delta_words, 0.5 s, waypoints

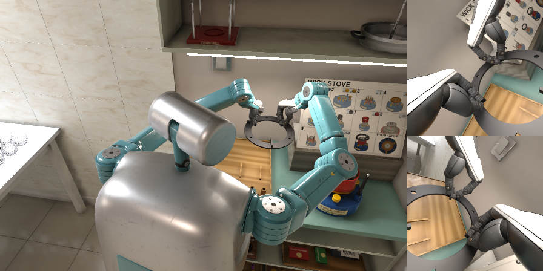R 320 684 939, 1 100 0, -44 1 90, 0, tips 15 39 124, 22 54 125, 6 54 125. L 195 684 948, 1 100 0, -56 1 -83, 0, tips 15 -38 124, 21 -53 126, 5 -54 125. Base. Camera 940, -1 62 78, 100 2 0

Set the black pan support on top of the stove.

R right 3 up 1 near 1 tipaway 0t501528486i498487494m499487493 L right 1 near 1 tipaway 0t503471486i499521490m500509495 B525388364
